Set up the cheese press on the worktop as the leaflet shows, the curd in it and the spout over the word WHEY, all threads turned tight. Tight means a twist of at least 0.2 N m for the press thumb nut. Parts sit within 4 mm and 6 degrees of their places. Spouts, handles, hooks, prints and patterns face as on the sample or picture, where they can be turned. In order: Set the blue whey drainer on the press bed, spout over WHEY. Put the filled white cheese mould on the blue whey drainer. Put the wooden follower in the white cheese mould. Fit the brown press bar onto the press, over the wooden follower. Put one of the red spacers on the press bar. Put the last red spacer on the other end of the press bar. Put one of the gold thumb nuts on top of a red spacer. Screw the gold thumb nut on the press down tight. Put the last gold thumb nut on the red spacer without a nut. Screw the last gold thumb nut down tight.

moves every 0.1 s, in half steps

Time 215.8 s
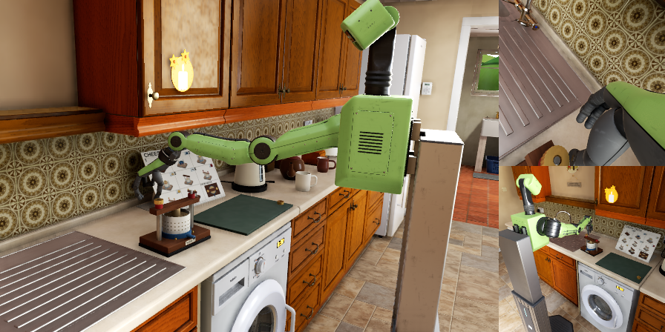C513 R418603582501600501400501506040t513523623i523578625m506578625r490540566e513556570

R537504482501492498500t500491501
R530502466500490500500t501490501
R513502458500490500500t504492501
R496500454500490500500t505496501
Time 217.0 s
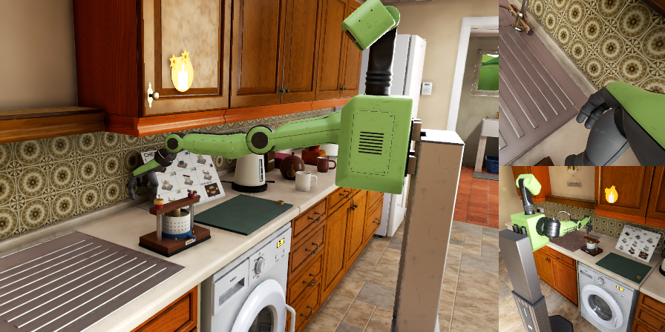C513 R413603581496600501400496509048t515515625i523578625m506578625r490540566e510548570

R540506530500500487500
R547502507500496494500
R548502486501492498500
R543500465501488498500
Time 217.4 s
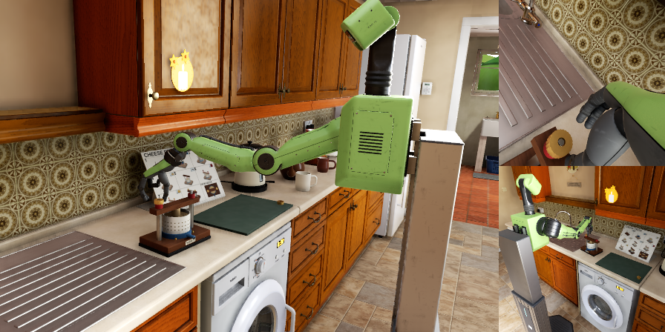C513 R422604582501600501400501505047t515516625i523578625m506578625r490540566e516564569

R529498455500486500500
R514498469
R504500489
hold
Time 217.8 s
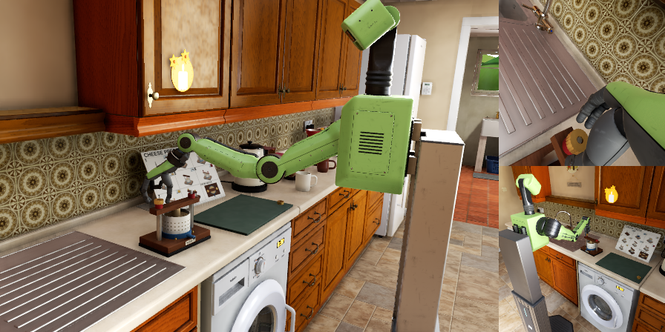C513 R425603577501600501400501500047t515516625i523578625m506578625r490540566e519570565

hold
R498498499
R495498496
R486500480500496500500
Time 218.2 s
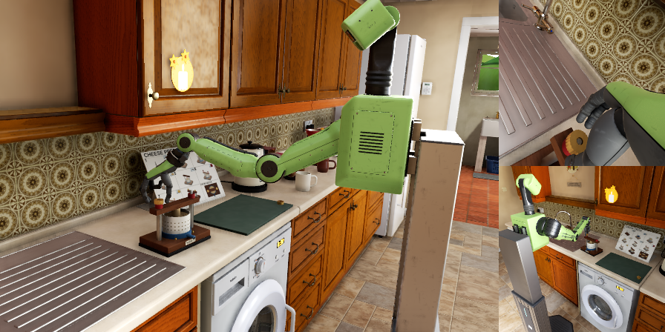C513 R424603576501600501400501500047t515516625i523578625m506578625r490540566e518570565

R476502468500492500500
R464500472500496500500
R458498487500502500500
R459498506500508500500
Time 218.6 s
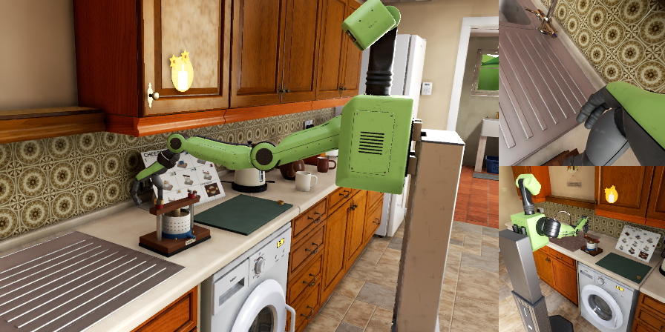C513 R417603571501600501400501498050t517513625i523578625m506578625r490540566e514560565

R465498521501512503500t498504499
R478500537500512504500
R493500547500512504500t495503499
R511502545500508500500t494501500
